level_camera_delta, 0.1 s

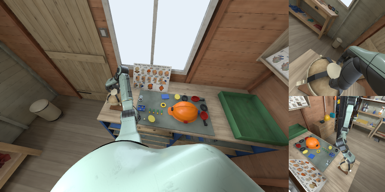R -279 666 577, 0 100 1, -99 0 15, 39, tips 19 15 148, 20 93 150, 8 54 77, -14 52 68. Base. Head -36 52. Camera 880, 0 78 62, 100 0 0

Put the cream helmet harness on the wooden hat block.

R500502500500500500485t500501500i500500500m500500500r500500500 E501500
